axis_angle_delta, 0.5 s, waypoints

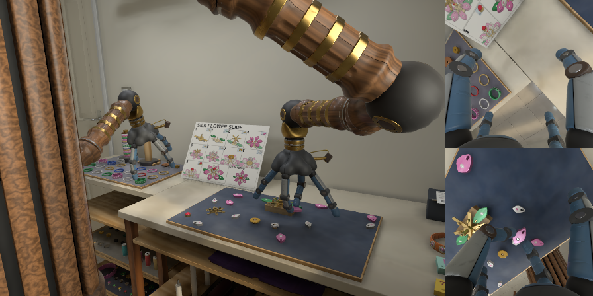R 548 -287 88, 0 0 -100, -100 5 0, 23, tips 0 -21 178, 129 0 170, 0 21 178, -130 0 170. L 582 353 144, 34 0 -94, 0 -100 0, 195, tips 0 110 179, 110 0 179, 0 -110 179, -110 0 179. Base. Camera -298 -603 470, 81 55 -21, 55 -83 -4

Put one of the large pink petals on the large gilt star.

right position: 6.1 9.3 0.0; rotation: 0.00 -0.02 1.00 15.5; gripper: 0.8; thumb: 0.0 0.3 -0.1; index: -0.2 0.0 0.1; middle: 0.0 -0.5 -0.2; ring: 0.2 0.0 0.1
left position: 0.0 0.0 0.0; rotation: -0.94 -0.03 -0.33 0.1
base: 0.0 0.0 0.0
